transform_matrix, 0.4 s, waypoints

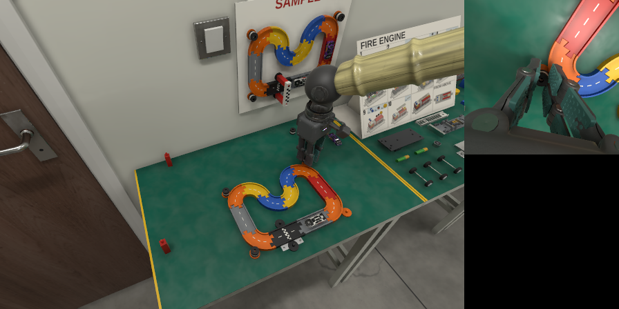R 722 -155 42, 0 -1 -100, -46 89 0, 15. Base. Camera 260 127 583, 69 -9 -72, -18 -98 -5
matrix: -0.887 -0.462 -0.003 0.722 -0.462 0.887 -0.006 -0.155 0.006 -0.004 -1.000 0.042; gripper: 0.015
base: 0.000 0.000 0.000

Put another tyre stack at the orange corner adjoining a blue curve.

matrix: -0.887 -0.462 -0.004 0.721 -0.462 0.887 -0.005 -0.155 0.006 -0.003 -1.000 0.035; gripper: 0.012
